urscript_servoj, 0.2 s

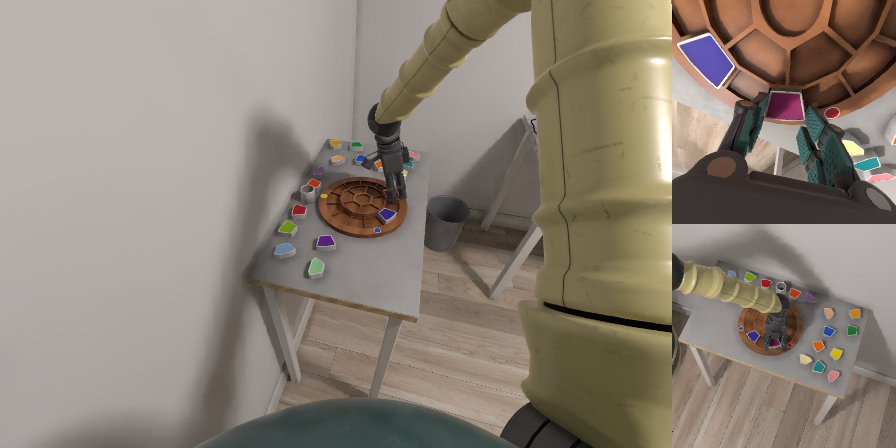R joints 134 18 2 96 -41 -47 -54, 763 -421 48, -8 -25 -97, 96 -29 -1, 48. Torso joints 536. Base. Camera 128 -25 607, 68 -22 -70, -30 -95 0
servoj([2.3390, 0.3103, 0.0286, 1.6681, -0.7105, -0.8220, -0.9396])
rq_move(145)
set_torso([0.536])
set_base([0.000, 0.000, 0.0000])

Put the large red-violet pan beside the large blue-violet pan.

servoj([2.3302, 0.3096, 0.0271, 1.6679, -0.7124, -0.8114, -0.9367])
rq_move(163)
